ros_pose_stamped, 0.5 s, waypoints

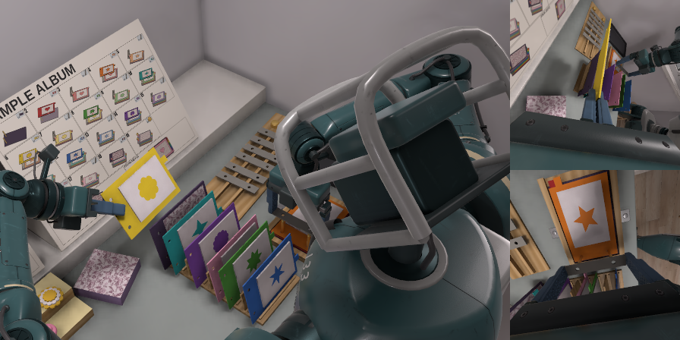R 345 -212 81, 0 0 -100, -99 -11 0, 104. L 548 62 184, -25 -75 -61, -82 -16 54, 2. Base. Camera -147 456 1037, 48 -53 -70, -74 -67 0
right_pose: {position: {x: 0.3453, y: -0.2123, z: 0.0811}, orientation: {x: -0.746, y: 0.666, z: 0.000, w: 0.001}}
right_gripper: {position: 0.1043}
left_pose: {position: {x: 0.5475, y: 0.0617, z: 0.1840}, orientation: {x: 0.755, y: -0.484, z: 0.109, w: 0.429}}
left_gripper: {position: 0.0015}
base: {forward: 0.0000, left: 0.0000, turn_left: 0.000}

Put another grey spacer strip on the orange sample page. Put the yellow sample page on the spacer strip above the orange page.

right_pose: {position: {x: 0.3457, y: -0.2129, z: 0.0628}, orientation: {x: -0.746, y: 0.666, z: 0.000, w: 0.005}}
right_gripper: {position: 0.0960}
left_pose: {position: {x: 0.5475, y: 0.0618, z: 0.1839}, orientation: {x: 0.755, y: -0.484, z: 0.109, w: 0.429}}
left_gripper: {position: 0.0000}
